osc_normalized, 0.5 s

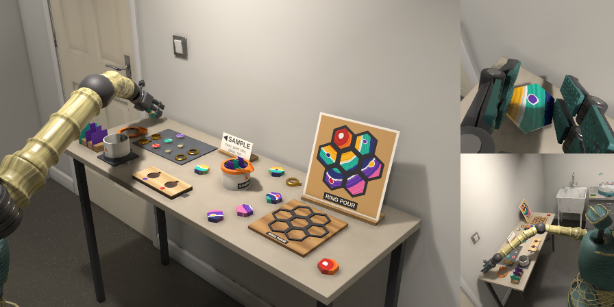R 1121 109 62, 76 5 -64, 6 -100 0, 49. Base. Camera -589 -1414 910, 75 49 -43, 54 -84 -2

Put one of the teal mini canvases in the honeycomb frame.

[-0.268, -0.656, 0.157, -0.005, 0.000, -0.012, 0.26, 0.000, 0.000, 0.000]
